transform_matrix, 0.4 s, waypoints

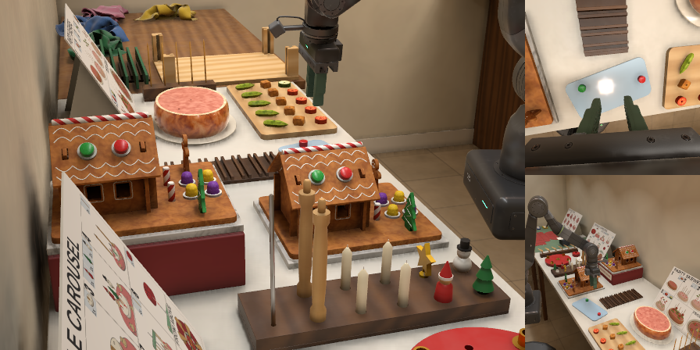R 497 -93 158, 4 -13 -99, 28 -95 14, 34. Base. Camera 562 1266 580, 3 -91 -40, -100 -3 0
matrix: 0.960 0.275 0.041 0.497 0.278 -0.951 -0.133 -0.093 0.002 0.139 -0.990 0.158; gripper: 0.034
base: 0.000 0.000 0.000

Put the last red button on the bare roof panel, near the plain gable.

matrix: 0.960 0.278 0.005 0.514 0.278 -0.960 -0.008 -0.189 0.003 0.009 -1.000 0.078
